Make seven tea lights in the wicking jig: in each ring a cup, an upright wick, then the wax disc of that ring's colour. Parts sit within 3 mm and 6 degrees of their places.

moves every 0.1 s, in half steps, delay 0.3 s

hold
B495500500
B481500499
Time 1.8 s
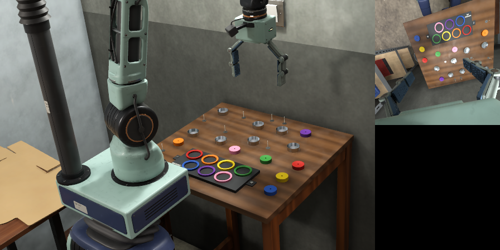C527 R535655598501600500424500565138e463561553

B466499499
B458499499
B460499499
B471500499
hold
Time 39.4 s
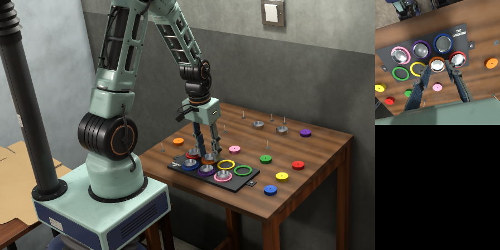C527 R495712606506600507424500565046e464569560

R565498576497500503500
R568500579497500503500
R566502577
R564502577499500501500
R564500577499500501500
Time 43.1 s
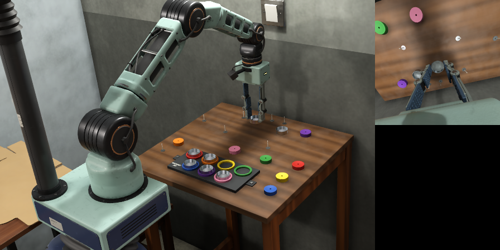C527 R535706649500600500424500565039e487599585

R452502404
R450500402
R450500402
R452502407
R455506414
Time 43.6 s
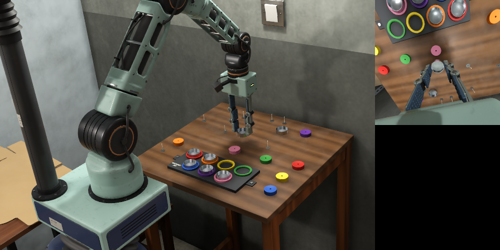C527 R521705624501600501424500565039e478580570

R463510426
R476514452
R487518474
R494514487
hold
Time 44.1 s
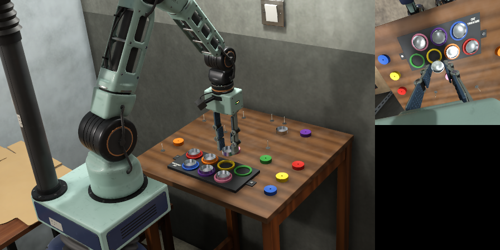C527 R509706599501600501424500565039e469570557

hold
hold
hold
R501508501
R501518501
R500522500
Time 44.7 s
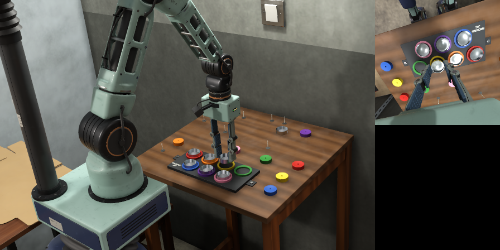C527 R507709596500600500424500565039e469570556

R499518501
R499512501
R500510500
hold
hold
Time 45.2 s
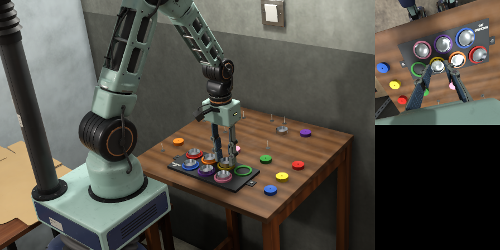C527 R507713596500600500424500565039e472572559

hold
R500500500500500500507
hold
hold
hold
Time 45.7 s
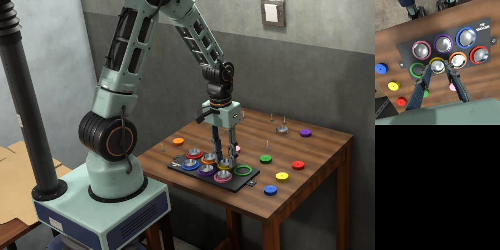C527 R507714596500600500424500565042e472572559

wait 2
R501478501500500500504
R507460507500502500500
R532462530500506500500
R559478557500508500500e530518519
R571492571500510500500
